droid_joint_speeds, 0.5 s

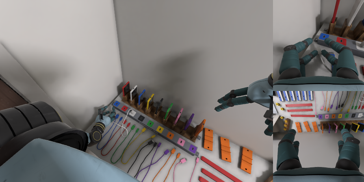R joints 94 36 -80 102 -84 101 157, 453 -109 427, 0 0 -100, 0 100 0, 112, tips 19 -66 131, 19 66 131, -19 66 131, -19 -66 131. L joints -31 38 -20 87 96 42 45, 364 428 53, 86 36 -35, 38 -92 -1, 29, tips 19 23 131, 19 -23 131, -19 -9 129, -19 15 131. Torso joints 877. Base. Camera 115 45 772, 52 36 -78, 57 -82 0

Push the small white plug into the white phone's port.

[0.00, 0.00, 0.00, 0.00, 0.00, 0.00, 0.00, 0.00, 0.000, 0.000, 0.000, 0.000, 0.000, 0.000, 0.000, 0.000, 0.000, 0.000, 0.000, 0.000, -0.03, -0.05, 0.08, 0.02, -0.04, -0.06, -0.03, 0.74, 0.000, 0.000, 0.000, 0.000, 0.000, 0.000, 0.000, 0.000, 0.000, 0.000, 0.000, 0.000, -0.001, 0.000, 0.000, 0.000]
